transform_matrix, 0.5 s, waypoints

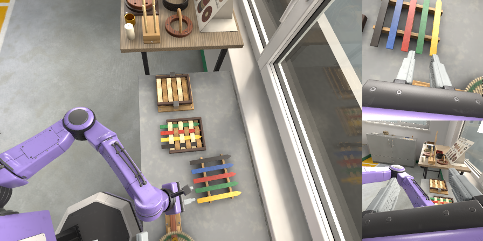R 371 -3 436, 30 95 -7, 92 -27 30, 94. L 566 -4 96, 63 -19 -75, -29 -96 0, 30. Camera 491 32 851, 22 30 -93, 89 -45 7
right matrix: -0.264 0.917 0.299 0.371 0.153 -0.266 0.952 -0.003 0.952 0.297 -0.070 0.436; gripper: 0.094
left matrix: 0.718 -0.287 0.634 0.566 -0.216 -0.958 -0.189 -0.004 0.662 -0.001 -0.750 0.096; gripper: 0.030

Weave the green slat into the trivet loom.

right matrix: -0.265 0.917 0.298 0.371 0.153 -0.266 0.952 -0.003 0.952 0.298 -0.070 0.436
left matrix: 0.714 -0.287 0.638 0.611 -0.211 -0.958 -0.194 -0.011 0.667 0.004 -0.745 0.025
